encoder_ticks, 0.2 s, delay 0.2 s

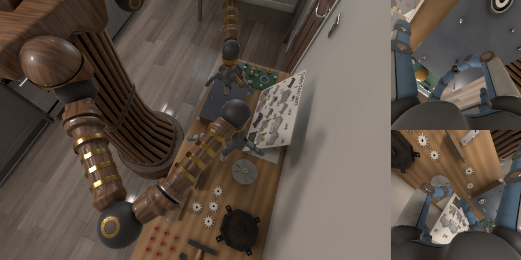R joints 56 87 -82 118 91 -98 -29, 601 -250 1157, 0 0 -100, 0 100 0, 31, tips 0 -25 179, 145 0 159, 0 25 179, -145 0 159. L joints 46 93 -110 123 -105 70 -14, 577 159 988, 11 -1 -99, -7 -100 0, 17, tips 0 18 162, 127 0 172, 0 -19 162, -127 0 171. Torso joints 421. Base. Camera 558 -538 1938, -11 39 -91, 98 22 -2
2688,3039,1114,3390,3082,933,1723,31,0,-25,179,145,0,159,0,25,179,-145,0,159,2568,3103,799,3445,852,2849,1889,17,0,18,162,127,0,172,0,-19,162,-127,0,171,421,0,0,2048

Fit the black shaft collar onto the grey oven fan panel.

2688,3039,1114,3390,3082,933,1724,31,0,-25,179,146,0,158,0,26,179,-146,0,158,2566,3095,788,3440,838,2844,1890,3,0,17,161,127,0,172,0,-17,160,-127,0,171,421,0,0,2048
